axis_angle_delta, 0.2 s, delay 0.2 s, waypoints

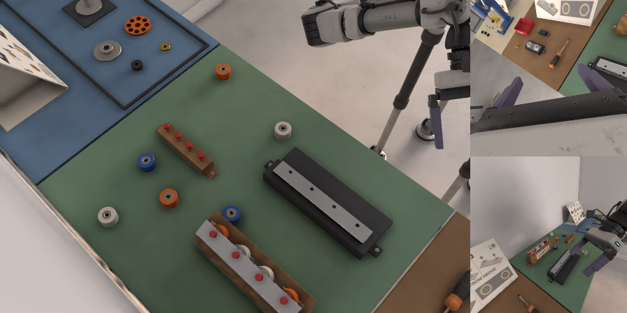R 538 258 280, 28 72 -63, 83 -51 -21, 110. Base. Camera 1098 442 986, -23 -45 -86, -86 51 -4

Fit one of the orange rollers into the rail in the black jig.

position: 1.6 -2.2 -0.9; gripper: 7.0
